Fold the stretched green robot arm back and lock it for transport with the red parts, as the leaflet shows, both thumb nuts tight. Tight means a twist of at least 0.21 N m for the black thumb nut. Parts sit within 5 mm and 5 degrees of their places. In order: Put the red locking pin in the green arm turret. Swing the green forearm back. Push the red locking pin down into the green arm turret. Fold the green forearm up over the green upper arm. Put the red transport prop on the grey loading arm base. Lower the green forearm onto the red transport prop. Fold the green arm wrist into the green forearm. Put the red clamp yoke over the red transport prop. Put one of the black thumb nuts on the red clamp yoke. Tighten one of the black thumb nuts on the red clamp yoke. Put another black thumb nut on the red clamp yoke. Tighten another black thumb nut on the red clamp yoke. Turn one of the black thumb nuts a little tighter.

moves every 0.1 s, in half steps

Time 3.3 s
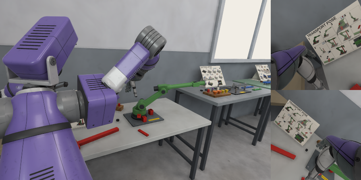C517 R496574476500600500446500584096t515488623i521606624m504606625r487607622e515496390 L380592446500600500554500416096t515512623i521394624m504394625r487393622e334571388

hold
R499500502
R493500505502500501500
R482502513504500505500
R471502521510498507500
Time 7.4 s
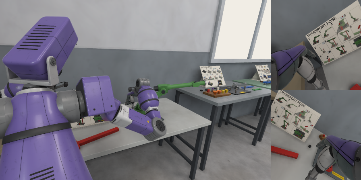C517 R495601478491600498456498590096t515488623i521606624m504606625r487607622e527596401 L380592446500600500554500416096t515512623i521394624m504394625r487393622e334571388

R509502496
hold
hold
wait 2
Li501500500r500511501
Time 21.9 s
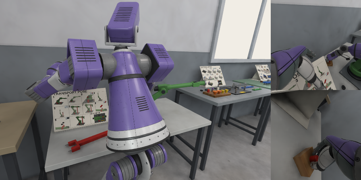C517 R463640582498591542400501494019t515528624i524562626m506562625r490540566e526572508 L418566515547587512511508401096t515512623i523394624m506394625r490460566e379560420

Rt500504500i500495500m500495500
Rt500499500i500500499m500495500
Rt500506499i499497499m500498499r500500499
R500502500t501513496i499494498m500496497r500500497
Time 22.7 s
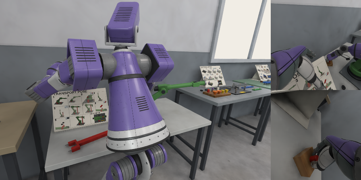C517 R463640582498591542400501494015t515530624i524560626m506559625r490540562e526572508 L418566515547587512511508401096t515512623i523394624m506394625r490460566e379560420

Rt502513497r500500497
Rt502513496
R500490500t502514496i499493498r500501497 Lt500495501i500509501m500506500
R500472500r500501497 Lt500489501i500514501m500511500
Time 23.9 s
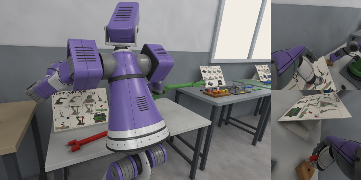C517 R463625563500591541401504489014t515530624i525560625m506559624r490543556e545572506 L418566515547587512511508401058t515489624i524417625m506416625r490460566e379560420

R501506394498492495500 Lt500502500r500500501
R502506393498492495500 Li500499500
R501506390497492494500
R501504390497494494500
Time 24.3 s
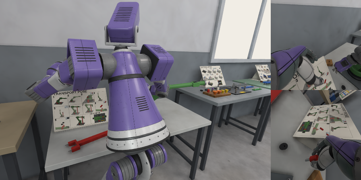C517 R463626540501592540402508484014t515530624i525560625m506559624r490543556e553574500 L418566515547587512511507401060t515490624i524416625m506416625r490460566e379560420

R501504392497494494500
R501502392497492494500
R498502393497492494500
R499502391497492494500
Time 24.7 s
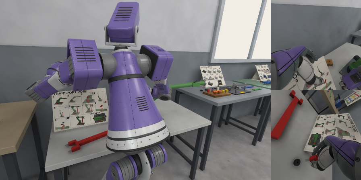C517 R463626521503592539403512479014t515530624i525560625m506559624r490543556e557578494 L418566515547587512511507401060t515490624i524416625m506416625r490460566e379560420

R498502388497492494500
R498502393498492495500
R497502390498490495500
R498500393497492492500
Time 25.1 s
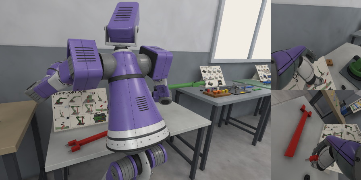C517 R463627495504592538405516472014t515531624i525560625m506559624r490543556e556583488 L418566515547587512511507401060t515490624i524416625m506416625r490460566e379560420

R498500413497494494500
R499500454
hold
hold
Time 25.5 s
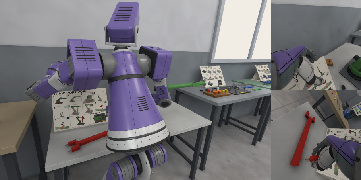C517 R463627486506593537406517471014t515531624i525560625m506559624r490543556e555586484 L418566515547587512511508401060t515490624i524416625m506416625r490460566e379560420

hold
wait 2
L500498500
hold
Ri497490496m500495498
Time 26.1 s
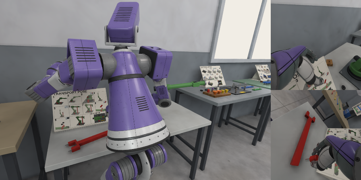C517 R463627486506593537406517471014t515531624i525560625m506559624r490543556e554586484 L418566515547587512511507401060t515490624i524416625m506416625r490460566e379560420

hold
hold
hold
B499498500
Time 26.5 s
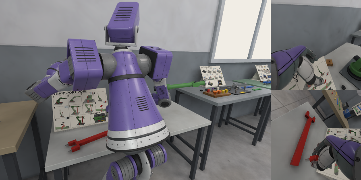C517 R463627486506593537406517471014t515530624i523560625m506559625r490543556e554586484 L418566515547587512511507401060t515490624i524416625m506416625r490460566e379560420

B498494499
B497491499
B496488498
B495485498
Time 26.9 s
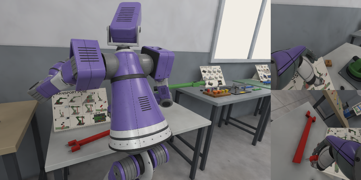C517 R466627487506593537406517471014t515530624i523560625m506559625r490543556e558586485 L422566516547587512511508401060t515490624i524416625m506416625r490460566e383560421

B495482498
B494479498
B493476497
B492474496
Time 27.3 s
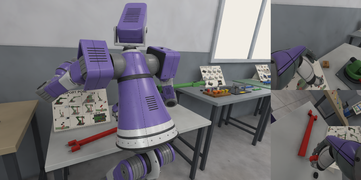C517 R474627489506593537406517471014t515530624i523560625m506559625r490543556e567586486 L429566518548587511510507401060t515490624i524416625m506416625r490460566e391560425

B491472496
B490469496
B490468496
B489465496
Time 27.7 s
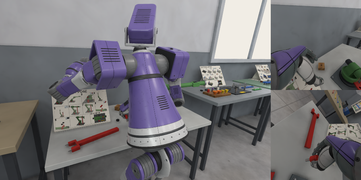C517 R489627493507593536405517473014t515530624i523560625m506559625r490543556e581586489 L445566523548587511509508401060t515490624i524416625m506416625r490460566e404560429

B489464495
B488462495
B488461495
B487461495
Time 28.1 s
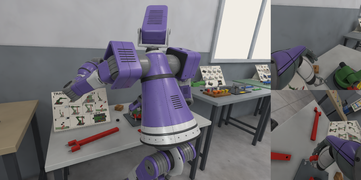C517 R506627497507593536405517474014t515530624i523560625m506559625r490543556e598586491 L462566527548587510507507401060t515490624i524416625m506416625r490460566e420560434

B487460495
B487460495
B487459495
B487458494
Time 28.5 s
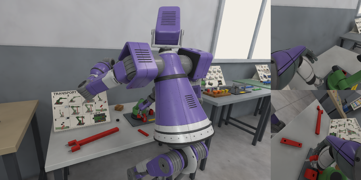C517 R524627501508593536405517475014t515530624i523560625m506559625r490543556e616586494 L481566532548587509506508400060t515490624i524416625m506416625r490460566e438560439

B487459494
B487459495
B488460495
Rt501516495i499490497m500496499 B488461495
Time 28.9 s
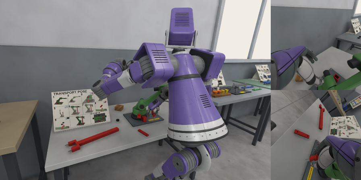C517 R543627505508593536404517477014t515530624i523560625m506559625r490543556e635586496 L501566536548587509504508400060t515490624i524416625m506416625r490460566e456560445

B488463495
B488463495
Rt501515495m500494497 L501500498 B489465495
B490465496
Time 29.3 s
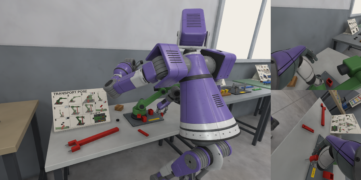C517 R560627508509593536404517478014t514531624i524560625m506560625r490543556e652586498 L518566540548587508503508400060t515490624i524416625m506416625r490460566e472560449

B490468496
B491471496
B491473496
B492474497
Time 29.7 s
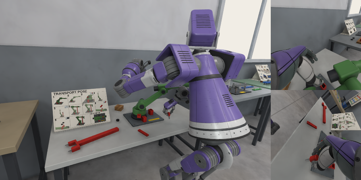C517 R574627510509593536404517479014t514531624i524560625m506560625r490543556e665586500 L532566543548587507502508400060t515490624i524416625m506416625r490460566e485560452

B493477497
Rt503515496m500494498 B494481498
B495484498
B496486498
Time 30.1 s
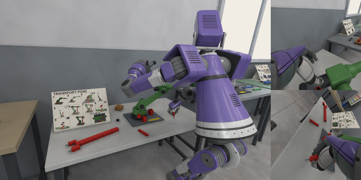C517 R584627512509593536404517480014t515531624i524560625m506559625r490543556e675586500 L542566545548587507501507400060t515490624i524416625m506416625r490460566e494560454

B497489498
B497492499
B498495500
hold
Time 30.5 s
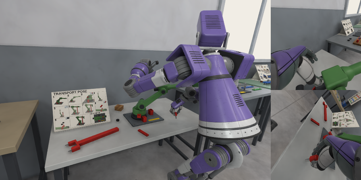C517 R588627513509593536403517480014t515531624i524560625m506559625r490543556e679586501 L546566546548587507501507400060t515490624i524416625m506416625r490460566e498560455

hold
hold
R466514518509502509500 L523478499499500511500
R431528536520502517500 L549458497499502520500
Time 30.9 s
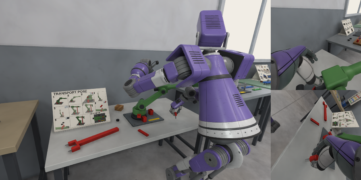C517 R585627514508592538403516481014t515531624i524560625m506559625r490543556e678587500 L547565545546588507501507400060t515490624i524416625m506416625r490460566e498559457

R412532537525502522500 L567452497499502524500
R411526528522502523500i497489496 L569466498499502524500
R407516505517500520500 L572476500500502522500
R407502483512498515500 L574486501498502521500
